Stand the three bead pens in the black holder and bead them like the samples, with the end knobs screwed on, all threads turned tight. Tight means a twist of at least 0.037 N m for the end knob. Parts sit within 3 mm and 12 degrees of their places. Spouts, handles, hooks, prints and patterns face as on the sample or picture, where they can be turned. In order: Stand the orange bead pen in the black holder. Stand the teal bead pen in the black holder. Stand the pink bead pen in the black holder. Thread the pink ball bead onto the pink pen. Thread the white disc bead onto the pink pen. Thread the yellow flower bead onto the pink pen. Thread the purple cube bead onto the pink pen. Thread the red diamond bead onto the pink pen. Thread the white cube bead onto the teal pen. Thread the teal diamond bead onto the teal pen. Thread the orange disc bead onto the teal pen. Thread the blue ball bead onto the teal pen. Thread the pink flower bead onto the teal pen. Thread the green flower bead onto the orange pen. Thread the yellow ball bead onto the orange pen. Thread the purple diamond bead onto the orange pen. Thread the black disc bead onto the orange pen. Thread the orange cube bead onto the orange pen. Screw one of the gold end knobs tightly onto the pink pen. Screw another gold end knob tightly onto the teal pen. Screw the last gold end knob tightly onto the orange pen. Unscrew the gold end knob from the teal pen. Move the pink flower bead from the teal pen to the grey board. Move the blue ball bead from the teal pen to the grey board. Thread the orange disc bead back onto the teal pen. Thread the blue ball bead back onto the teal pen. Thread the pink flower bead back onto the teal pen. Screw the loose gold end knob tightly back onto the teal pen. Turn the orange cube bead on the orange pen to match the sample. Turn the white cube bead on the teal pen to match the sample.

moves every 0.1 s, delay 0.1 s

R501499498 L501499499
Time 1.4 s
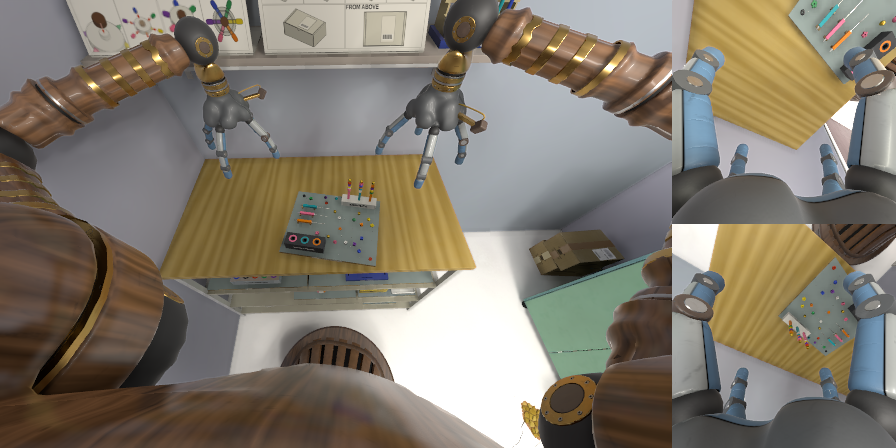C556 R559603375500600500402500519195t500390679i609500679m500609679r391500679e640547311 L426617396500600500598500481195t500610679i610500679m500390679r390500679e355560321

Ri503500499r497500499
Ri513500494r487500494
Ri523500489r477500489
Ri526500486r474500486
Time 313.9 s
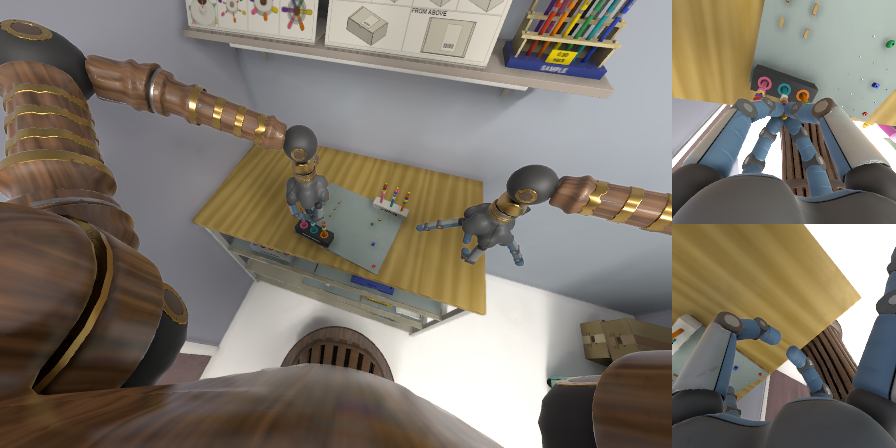C556 R602655329500600500461500408018t500481663i646500657m500519663r354500658e672554258 L480653359500600500581500558008t500514678i514500678m500486678r486500678e386538347

Lt500502500i502500500m500498500r498500500
Lt500502499i502500499m500498499r498500499
Lt500502500i502500500m500498500r498500500
Lt500502500m500498500r498500500
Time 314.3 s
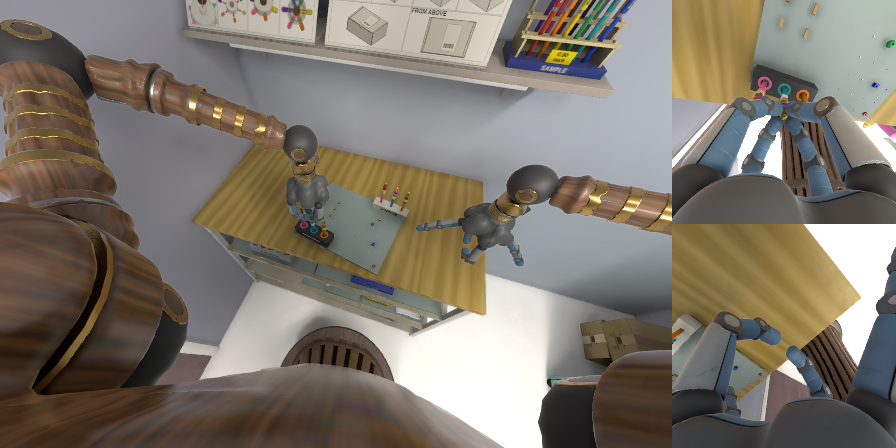C556 R602655329500600500461500408018t500481663i646500657m500519663r354500658e672554258 L480653359500600500581500558012t500516678i516500677m500484678r484500678e386538347

Lt500502501i502500501m500497501r498500501
Lt500502501i502500501r498500501
Li502500501r498500501
Lt500501500m500499500
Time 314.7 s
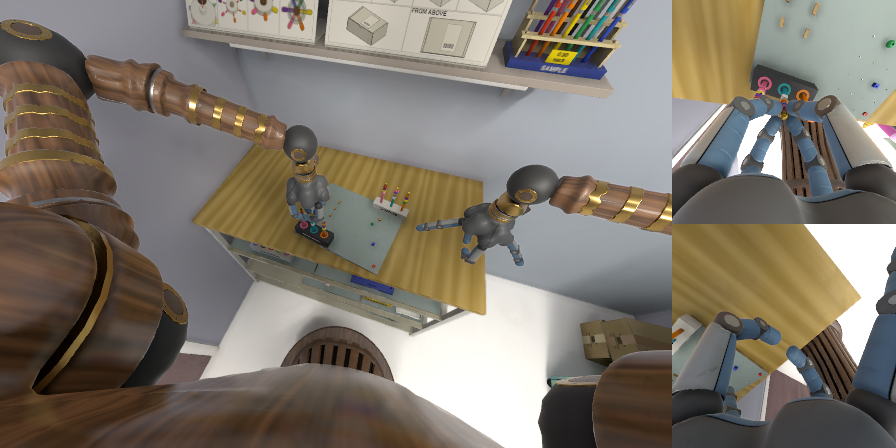C556 R602655329500600500461500408018t500481663i646500657m500519663r354500658e672554258 L480653359500600500581500558017t500518679i518500678m500482679r482500678e386538347

Lt500501500i502500500m500499500
Lr499500500
hold
hold
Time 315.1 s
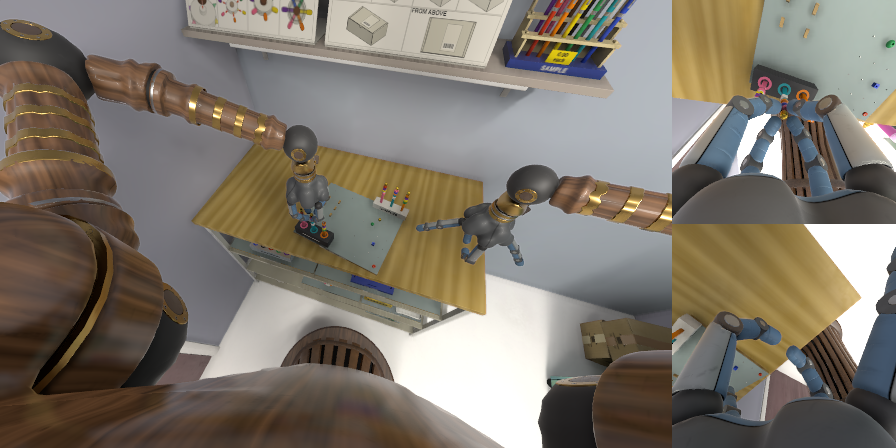C556 R602655329500600500461500408018t500481663i646500657m500519663r354500658e672554258 L480653359500600500581500558019t500519679i520500678m500481679r481500679e386538347

hold
hold
hold
hold
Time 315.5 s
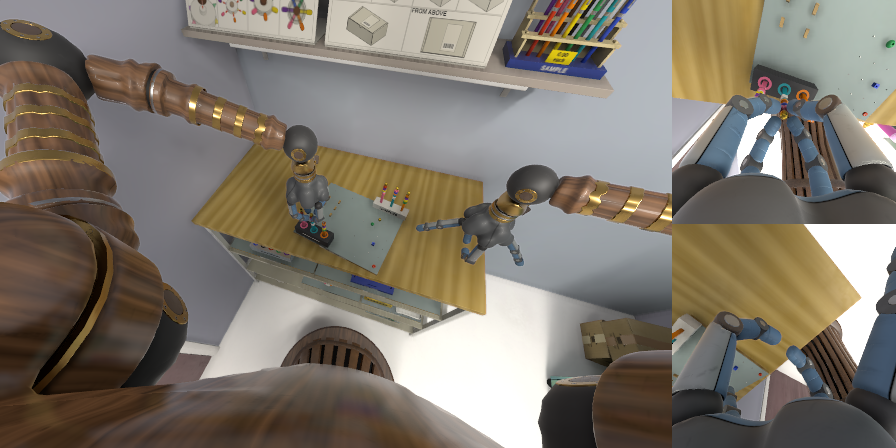C556 R602655329500600500461500408018t500481663i646500657m500519663r354500658e672554258 L480653359500600500581500558019t500519679i520500678m500481679r481500679e386538347

hold
hold
hold
hold
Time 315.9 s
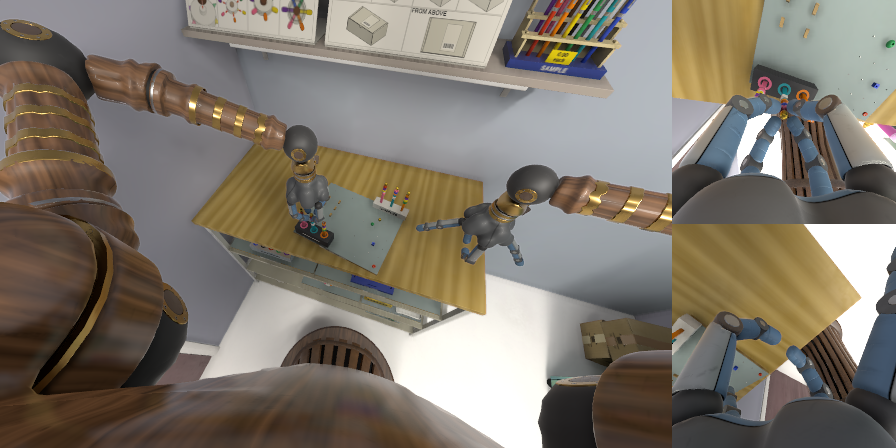C556 R602655329500600500461500408018t500481663i646500657m500519663r354500658e672554258 L480653359500600500581500558019t500519679i520500678m500481679r481500679e386538347

hold
hold
hold
hold
